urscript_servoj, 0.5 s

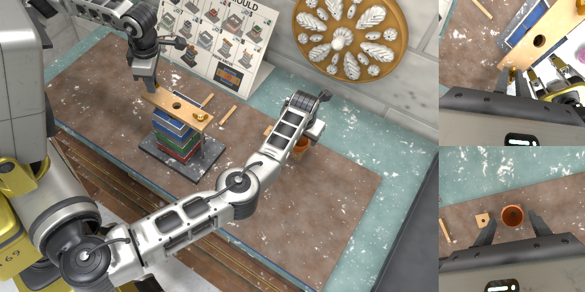R joints 88 12 -94 34 -90 68 5, 681 -163 957, 29 8 -95, 28 -96 0, 68. L joints 112 39 -93 107 -71 95 25, 397 137 1103, 0 0 -100, -69 -72 0, 16. Torso joints 436. Base. Camera 96 -516 1893, 34 42 -84, 78 -62 0
servoj([1.5301, 0.2154, -1.6330, 0.5865, -1.5647, 1.1894, 0.0923]) # right
rq_move(97) # right
servoj([1.9487, 0.6890, -1.6205, 1.8753, -1.2310, 1.6658, 0.4326]) # left
rq_move(218) # left
set_torso([0.436])
set_base([0.000, 0.000, 0.0000])

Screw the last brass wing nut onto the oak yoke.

servoj([1.5297, 0.2140, -1.6328, 0.5837, -1.5643, 1.1895, 0.0908]) # right
servoj([1.9273, 0.6928, -1.6315, 1.8917, -1.2548, 1.6448, 0.4400]) # left
rq_move(237) # left
set_base([0.000, 0.000, 0.0003])
